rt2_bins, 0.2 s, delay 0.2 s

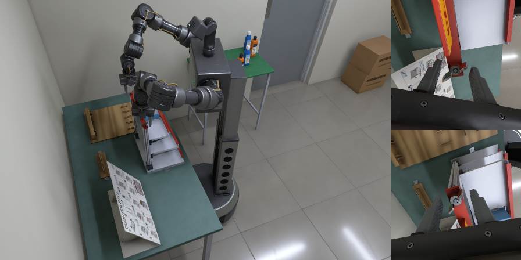R 487 -12 1256, 1 0 -100, -98 -18 -1, 47. L 413 258 1255, 1 0 -100, -99 12 -1, 47. Base. Camera 320 1462 2428, -10 -69 -72, -99 12 3

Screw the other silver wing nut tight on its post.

0 128 128 128 126 127 218 146 128 128 128 127 128 220 146 128 128 128
